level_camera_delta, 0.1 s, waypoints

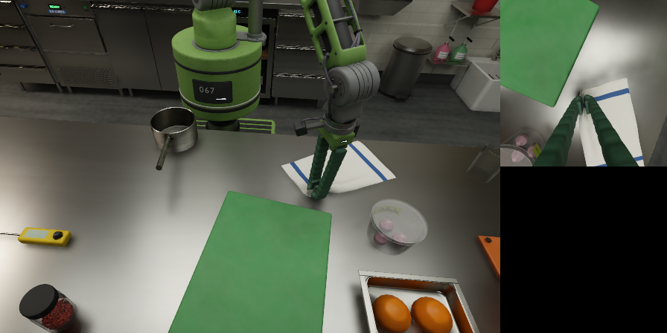R 194 588 499, -1 100 3, -31 -3 95, 3. Camera 611, 1 71 70, 100 -2 0

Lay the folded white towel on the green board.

R491478493500501500502
